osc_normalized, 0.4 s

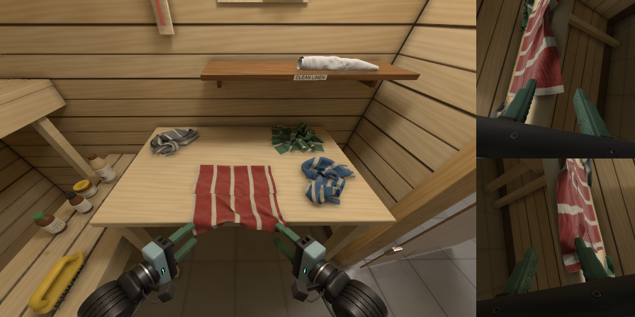R 414 -122 781, 79 53 -29, 34 2 94, 50. L 413 139 784, 80 -54 -28, -33 0 -94, 51. Base. Head 0 42. Camera 215 0 1264, 74 0 -67, 0 -100 0

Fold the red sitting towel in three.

[0.031, -0.011, 0.024, -0.001, -0.315, 0.006, 0.56, 0.026, 0.004, 0.030, 0.004, -0.322, -0.008, 0.56, 0.000, 0.000, 0.000, 0.000, 0.000]
